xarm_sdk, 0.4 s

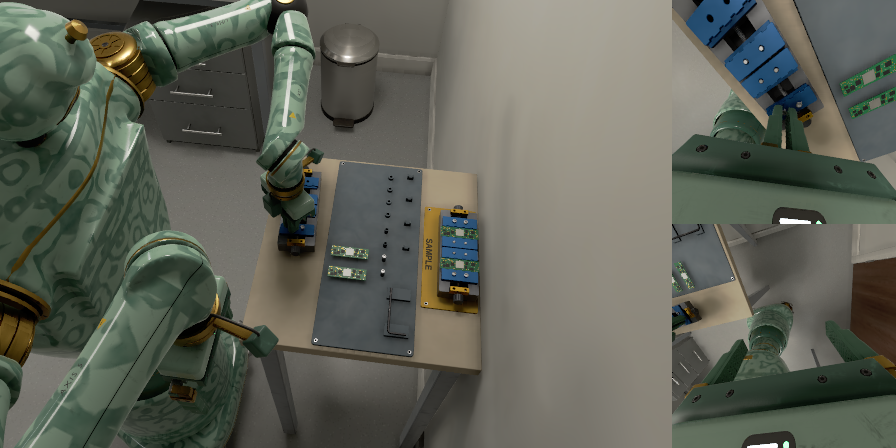R 348 -212 1155, 0 0 -100, 0 -100 0, 110. L 365 159 903, 1 0 -100, 72 -69 1, 7. Base. Camera 525 -419 1804, -6 55 -83, 99 13 1
right.set_servo_cartesian([348.0, -212.1, 1154.8, -180.0, 0.0, 0.0])
right.set_gripper_position(850)
left.set_servo_cartesian([365.5, 159.3, 903.3, 179.5, -0.1, 46.2])
left.set_gripper_position(54)
base.move(0.0, 0.0, 0.0)

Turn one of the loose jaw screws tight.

right.set_servo_cartesian([348.0, -212.2, 1154.8, -180.0, 0.0, 0.0])
left.set_servo_cartesian([364.9, 159.0, 902.9, 179.6, -0.1, 40.1])
left.set_gripper_position(0)
base.move(-0.1, 0.0, 0.0)
